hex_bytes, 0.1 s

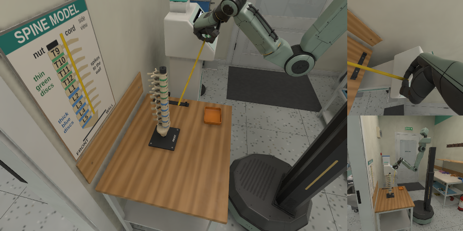R 150 394 901, 22 89 39, -77 -9 63, 0, tips 22 45 128, 25 65 130, 8 54 76, -14 51 68. Base. Camera 825, -1 71 71, 100 1 0

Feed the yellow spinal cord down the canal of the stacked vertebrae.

7F281972D78F7D8740FEB800800800800800800800800800800800800800800800
